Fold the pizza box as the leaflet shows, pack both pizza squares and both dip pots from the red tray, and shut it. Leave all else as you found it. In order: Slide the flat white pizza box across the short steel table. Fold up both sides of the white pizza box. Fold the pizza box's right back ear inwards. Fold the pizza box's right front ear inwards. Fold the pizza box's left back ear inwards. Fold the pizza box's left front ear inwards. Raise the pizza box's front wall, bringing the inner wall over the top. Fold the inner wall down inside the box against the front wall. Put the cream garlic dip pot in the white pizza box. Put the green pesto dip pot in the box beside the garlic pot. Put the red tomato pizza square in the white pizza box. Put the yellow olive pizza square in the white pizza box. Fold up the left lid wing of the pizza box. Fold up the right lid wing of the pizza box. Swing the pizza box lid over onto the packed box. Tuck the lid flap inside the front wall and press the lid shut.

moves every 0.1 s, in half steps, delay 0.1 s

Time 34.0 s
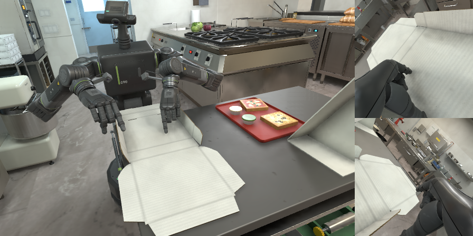C527 R446580393523591466570460440072t515488623i515606624m506544575r490540566l479539560e360585457 L484604443500600499506501600072t515514623i515395624m506457574r490460566l479461560e538587518

R509488450498508488500 L502514504
R509486448498508488500 L505514493502500499500
R509488450498510488500 L509514479
R509488450497508490500 L514514463502498499500t500495501
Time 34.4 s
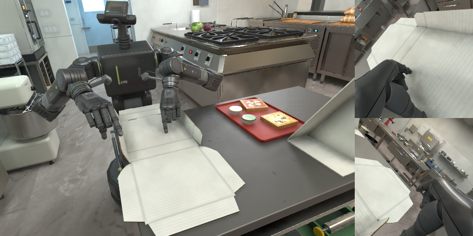C527 R448579383528589464563455437072t515488623i515606624m506544575r490540566l479539560e365585456 L484604442500600499506501600073t515514622i515396624m506457574r490460566l479461560e538587518

R510492454497508490500 L519514454502496499500t500494502i501497499
R508492460498506492500 L519514454i500496499
R505492468498506492500 L516514462t500493502
R503492480 L511514478i499496498
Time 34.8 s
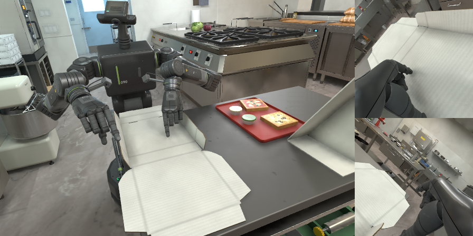C527 R450577374532587462557450435072t515488623i515606624m506544575r490540566l479539560e370583455 L486604435500600499505501600073t516515622i516396624m506457574r490460566l479461560e535586515

L506514490502498499500t499492502
hold
Lt499492503
Lt499491503
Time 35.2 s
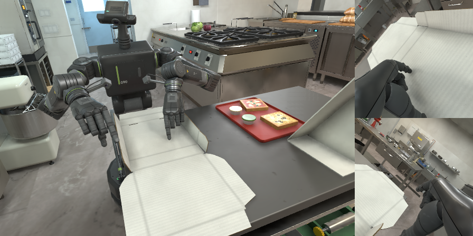C527 R451576371533586460555448434072t515488623i515606624m506544575r490540566l479539560e372583455 L487604432500600499504501600074t515515622i516393623m506457574r490460566l479461560e534585514

Li499499500
Lt499490503
Lt500490503
R502500499 Lt500490503i499500500
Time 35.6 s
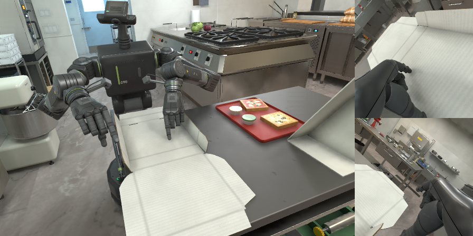C527 R450576371533586460555448434072t515488623i515606624m506544575r490540566l479539560e372583455 L487604432500600500504500600074t515514622i515393623m506457574r490460566l479461560e534585514

R508520485500502500500 Lt500489503i500501500
R516546466500504500500
R523576472
R528588489500502500500 Lt500489503
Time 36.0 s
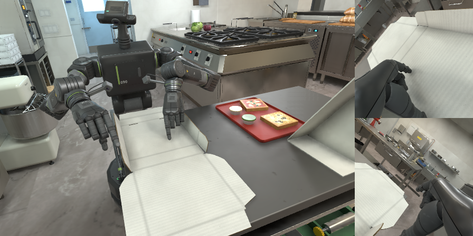C527 R452580368532586460554449434072t515488623i515606624m506544575r490540566l479539560e374583455 L487604432500600500504500600074t515514622i515393623m506457574r490460566l479461560e534585514

R539576509e515534508 Lt500488503i500502500
R547548516
R554518517 Li500504501
R555502514 Lt500487504i500506503
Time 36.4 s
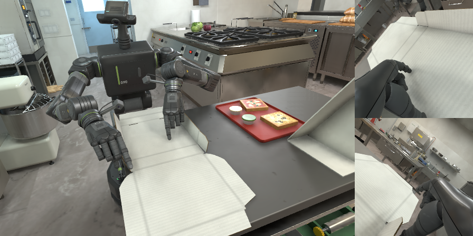C527 R458594368532586460554449433072t515488623i515606624m506544575r490540566l479539560e378589456 L487604432500600500504500600074t515514622i515393622m506457574r490460566l479461560e534585514

R554492521 Li499509503
R551490532 Lt500486504i500511503
R542490545 Li500511503
R533490557 Li500511503
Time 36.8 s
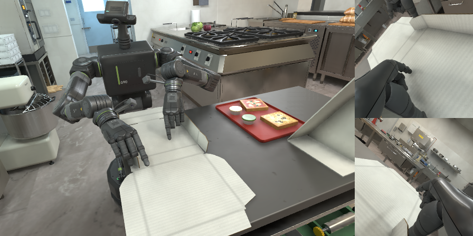C527 R468594371532586460554449433072t514487623i515606624m506544575r490540566l479539560e384589457 L487604431500600499504501600073t515513623i515395623m506457574r490460566l479461560e534585514

R516494564498502508500t502501500 Li500512503
R503498566496502518500t502500500 Lt500487504i500513503
R489504560492500527500 Li500513503
R478506552491500530500
